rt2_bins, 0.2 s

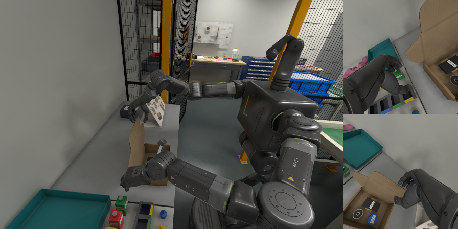R 620 40 1124, -4 -1 -100, 100 0 -4, 40, tips 15 20 124, 21 74 125, 4 75 125, -13 75 121, -27 77 109. L 582 263 968, -3 -25 -97, -100 9 1, 60, tips 15 -9 125, 21 -84 125, 4 -85 125, -13 -85 121, -27 -83 111. Base. Camera 467 670 1523, 0 -87 -49, -100 -2 5

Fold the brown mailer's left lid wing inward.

0 145 133 120 128 132 128 149 128 128 128 128 128 128 128 128 128 128 128 128 128 128 128 151 122 123 114 130 128 94 128 128 128 128 128 128 128 128 128 128 128 128 128 128 128 128 128 128
